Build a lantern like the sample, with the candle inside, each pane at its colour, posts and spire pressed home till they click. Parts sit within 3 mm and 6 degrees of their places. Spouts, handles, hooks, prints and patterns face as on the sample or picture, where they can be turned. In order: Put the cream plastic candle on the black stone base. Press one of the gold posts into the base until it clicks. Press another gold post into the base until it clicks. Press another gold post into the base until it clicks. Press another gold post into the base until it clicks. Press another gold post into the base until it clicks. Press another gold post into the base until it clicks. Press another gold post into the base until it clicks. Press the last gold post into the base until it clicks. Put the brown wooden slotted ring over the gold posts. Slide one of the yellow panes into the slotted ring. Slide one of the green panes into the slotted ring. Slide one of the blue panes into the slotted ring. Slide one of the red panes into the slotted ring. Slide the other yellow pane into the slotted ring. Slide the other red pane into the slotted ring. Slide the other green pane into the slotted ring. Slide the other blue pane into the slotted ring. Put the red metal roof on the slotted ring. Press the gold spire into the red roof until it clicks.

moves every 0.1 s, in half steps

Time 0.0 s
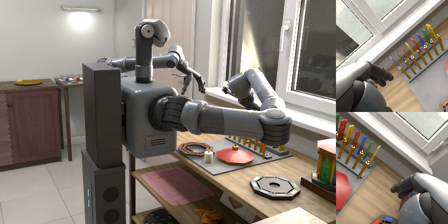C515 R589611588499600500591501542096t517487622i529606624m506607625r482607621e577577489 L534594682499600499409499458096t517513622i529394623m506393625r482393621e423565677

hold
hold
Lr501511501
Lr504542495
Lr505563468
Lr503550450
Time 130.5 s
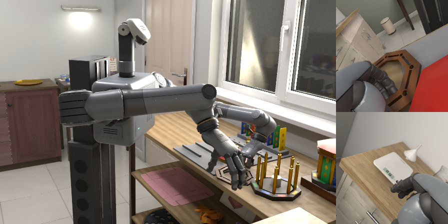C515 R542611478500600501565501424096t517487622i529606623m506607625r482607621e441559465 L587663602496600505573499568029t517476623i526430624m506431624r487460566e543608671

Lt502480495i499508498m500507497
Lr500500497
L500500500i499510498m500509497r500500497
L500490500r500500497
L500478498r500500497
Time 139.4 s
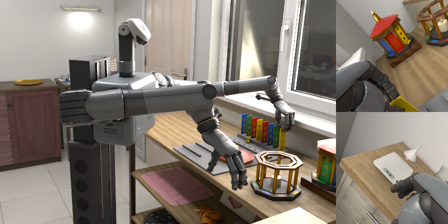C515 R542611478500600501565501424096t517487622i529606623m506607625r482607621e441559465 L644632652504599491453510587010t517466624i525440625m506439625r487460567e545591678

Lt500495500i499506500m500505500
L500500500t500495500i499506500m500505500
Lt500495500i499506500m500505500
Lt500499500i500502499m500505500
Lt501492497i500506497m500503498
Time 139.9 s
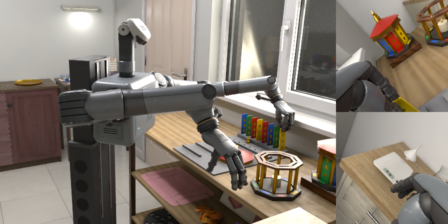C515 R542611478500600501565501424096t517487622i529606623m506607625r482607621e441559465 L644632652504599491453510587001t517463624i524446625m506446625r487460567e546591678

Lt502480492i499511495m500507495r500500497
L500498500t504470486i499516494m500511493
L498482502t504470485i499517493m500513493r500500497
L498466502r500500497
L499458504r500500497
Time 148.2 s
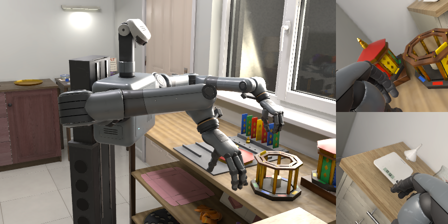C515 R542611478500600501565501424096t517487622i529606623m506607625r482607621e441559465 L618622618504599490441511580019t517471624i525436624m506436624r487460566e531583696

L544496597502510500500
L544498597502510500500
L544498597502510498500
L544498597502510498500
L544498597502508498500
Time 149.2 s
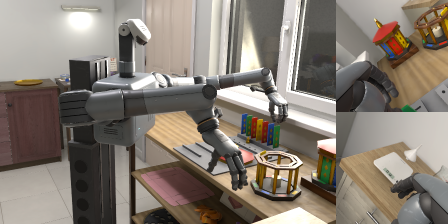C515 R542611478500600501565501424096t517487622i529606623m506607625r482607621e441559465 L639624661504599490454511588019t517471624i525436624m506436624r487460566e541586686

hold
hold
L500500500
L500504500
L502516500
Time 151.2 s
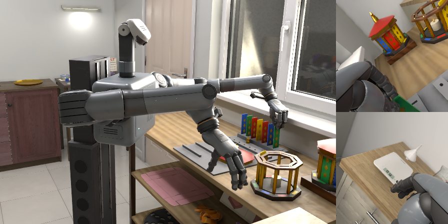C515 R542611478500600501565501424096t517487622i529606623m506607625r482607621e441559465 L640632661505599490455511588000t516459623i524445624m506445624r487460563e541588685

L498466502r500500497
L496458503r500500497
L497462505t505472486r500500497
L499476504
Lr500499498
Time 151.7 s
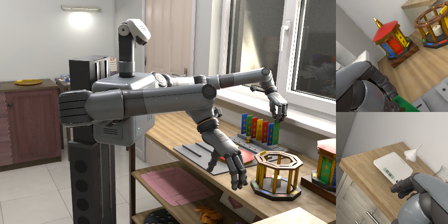C515 R542611478500600501565501424096t517487622i529606623m506607625r482607621e441559465 L639624662505599490455511588000t516459623i524445624m506445624r487459559e541585686

hold
hold
L497492482500494500500r500499498
L494482460500490500500
L491472437500482500500
L488468417500476500500
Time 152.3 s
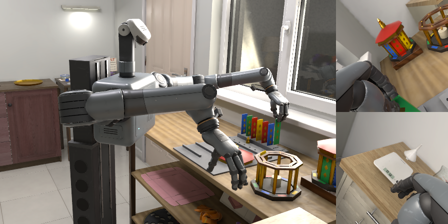C515 R542611478500600501565501424096t517487622i529606623m506607625r482607621e441559465 L638621654505599491448510584000t516459623i524445624m506445624r487458556e538585689

L486466405500472500500
L488466401500470500500e493480509
L488464401500470500500
L488464399500468500500
L488464399498468500500
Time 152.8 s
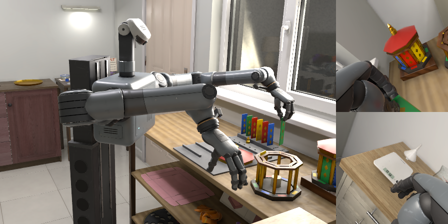C515 R542611478500600501565501424096t517487622i529606623m506607625r482607621e441559465 L634611627507600494426509567000t516459623i524445624m506445624r486458556e537581690

L488464401498470500500
L486464399500470500500
L486464401500468502500
L488466401500468502500
L488468399500470500500
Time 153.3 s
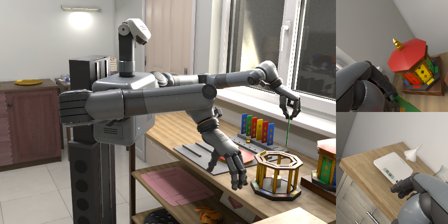C515 R542611478500600501565501424096t517487622i529606623m506607625r482607621e441559465 L631602601507600497410508543000t516459623i524445624m506445624r486458556e547581678

L488470399500470500500e542490423
L487474397500468500500e540484413
L485480397500468500500
L486486399500470500500
L489494411500474500500
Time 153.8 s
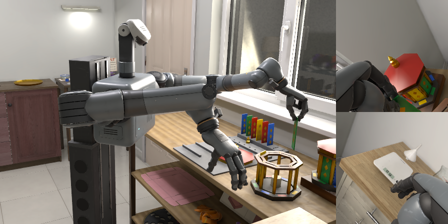C515 R542611478500600501565501424096t517487622i529606623m506607625r482607621e441560465 L627596573507600500401507515000t516459623i524445624m506445624r486458556e557578653

L492504428500480500500
L494518456500486500500
L497524482500492500500
L500518498t505472487m500515492r500499500
hold
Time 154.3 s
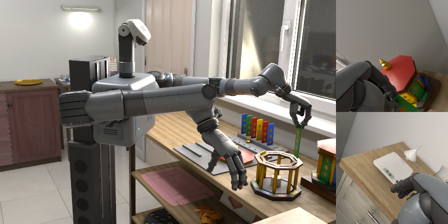C515 R542611478500600501565501424096t517487622i529606623m506607625r482607621e441560465 L626599562507600501400507503000t516459623i524445624m506445624r486458556e559579642

hold
hold
L500506500500502500500
L500512500500504502500
L500520502
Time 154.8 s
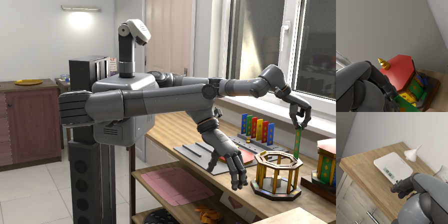C515 R542611478500600501565501424096t517487622i529606623m506607625r482607621e441560465 L625601562507600501400507505000t516460623i524445624m506446624r486457556e558580642

L500520502
L498514500
hold
L500500500
hold
L500502500
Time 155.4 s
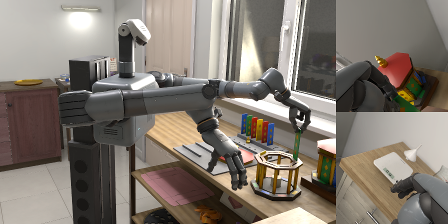C515 R542611478500600501565501424096t517487622i529606623m506607625r482607621e441560465 L625604562506600501400506505000t516460623i524445624m506446624r486457556e558581643

L500520500
L500540500e499510506
L500556502
L502564502
L502570500
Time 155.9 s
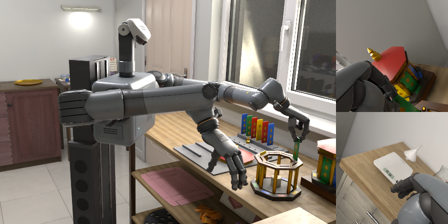C515 R542611478500600501565501424096t517487622i529606623m506607625r482607621e441559465 L626615562506600501400506505000t516460623i524445624m506446624r486457556e558586644

L500568500
L500560500
L500548500
L500534500
L500522500
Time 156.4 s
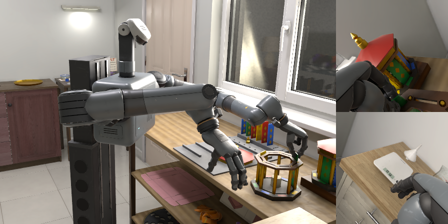C515 R542611478500600501565501424096t517487622i529606623m506607625r482607621e441559465 L626630562506600501400506505000t516460623i524445624m506446624r486457556e556593645

L500512500
hold
hold
hold
L500504502t502485494i499508497m500508496
L500502502t500501500i500501500m500501500
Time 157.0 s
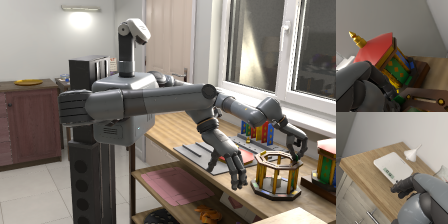C515 R542611478500600501565501424096t517487622i529606623m506607625r482607621e441559465 L626631562507600501400507505000t516460623i524445624m506445624r486457556e556593645

Li500499500m500499500
Lt500501500i500498500m500498500
Lt500501500i500498500m500498500
Lt500503500i500498500m500497500
Lt500510500i501493500m500493500r500502504
Lt500512500r500503506
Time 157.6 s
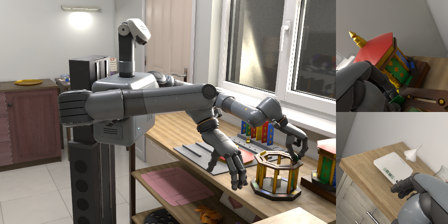C515 R542611478500600501565501424096t517487622i529606623m506607625r482607621e441559465 L626631562507600501400506505007t517463623i525440625m506440625r486458557e556593645

Lt500512500i500496500r500502507
Lt500507501r500501506
L500496500t500500501r500500504
L498482500t500497500
L499466504r500500501
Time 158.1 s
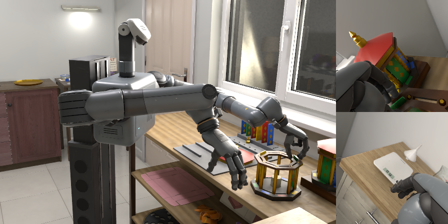C515 R542611478500600501565501424096t517487622i529606623m506607625r482607621e441559465 L626630562506600501400506505020t517473624i525436625m506436625r487460566e556593645

L501464520500504498500t500498500r500500501e501480524
L504470542500512498500
L504482570498520500500
L507490592498526500500
L507494604500528500500
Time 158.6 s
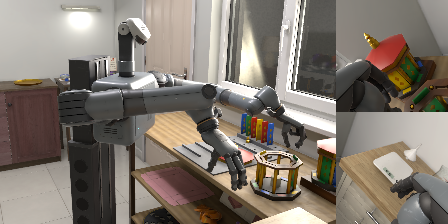C515 R542611478500600501565501424096t517487622i529606623m506607625r482607621e441559465 L627623576507600499402507519018t517471624i525436625m506436625r487460567e554590661

L507496606500528500500
L507496606500528500500e457474593
L507496606500530500500
L507496606498530500500
L507498608498528500500
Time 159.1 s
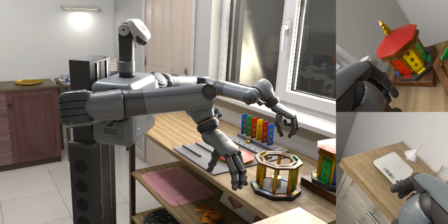C515 R542611478500600501565501424096t517487622i529606623m506607625r482607621e441559465 L629622605507600496411508545018t517471624i525436625m506436625r487460567e542584685

L507496608500528500500
L509496608500530500500
L509496608500530500500
L507498606500528500500
L507498606500528500500
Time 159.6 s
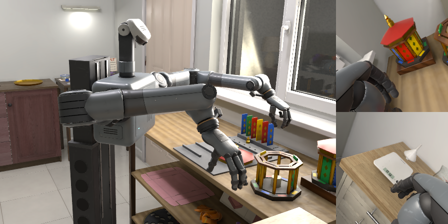C515 R542611478500600501565501424096t517487622i529606623m506607625r482607621e441559465 L632622634507600493426509566018t517471624i525436625m506436625r487460567e532577695

L507498606500530500500
L507498606500530500500
L507500604500530502500
L506504596500528502500
L505510580500524500500
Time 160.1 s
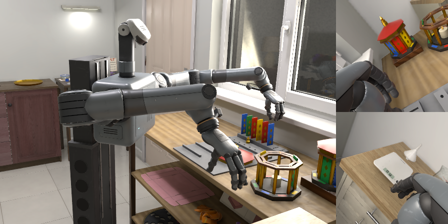C515 R542611478500600501565501424096t517487622i529606623m506607625r482607621e441559465 L634621662504599490446510584018t517471624i525436625m506436625r487460567e533579694

L504518554502516500500
L500524526502510500500
L499516510e505498495
hold
hold
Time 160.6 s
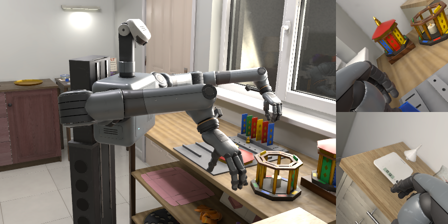C515 R542611478500600501565501424096t517487622i529606623m506607625r482607621e441559465 L634625670504599490454510588018t517471624i525436625m506436625r487460567e536581691

hold
L502516498
L501532496500498500500
L501534496
L502526498t500497500i500502500m500503500
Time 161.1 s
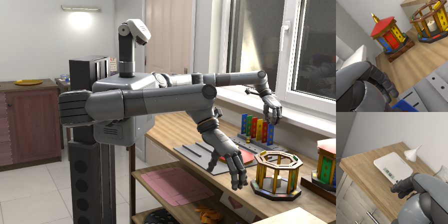C515 R542611478500600501565501424096t517487622i529606623m506607625r482607621e441559465 L635630669504599490453510588018t517471624i525436625m506436625r487460567e536583691

L500516500t500494500i500505500m500505500
Lm500506500
Lt500495500i500505500m500506500
L500500500t500495500i500505500m500506500
Lt500495500i500505500m500506500
